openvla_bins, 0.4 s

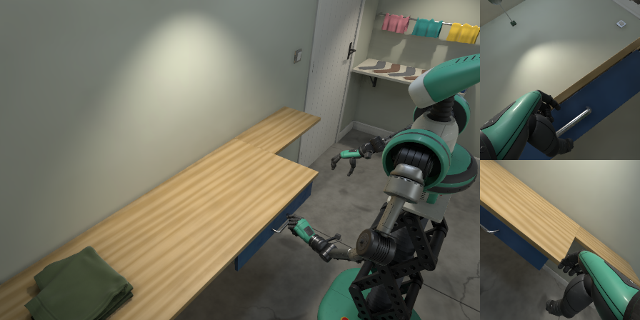R 506 53 1732, -19 83 53, -86 -40 32, 65, tips 15 7 124, 21 87 125, 4 87 125, -12 87 122, -28 89 109. L 236 299 1580, -52 12 84, 35 93 9, 41, tips 15 -10 125, 15 -88 126, 6 -44 74, -10 -41 66, -21 -39 59. Base. Camera 1924, 1 -83 -56

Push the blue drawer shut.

132 129 128 130 125 132 255 128 117 127 128 137 127 128 138 128 128 138 128 128 136 124 139 131 111 123 127 124 188 128 140 127 128 117 126 128 128 128 128 128 128 128 128 128 128 128 128
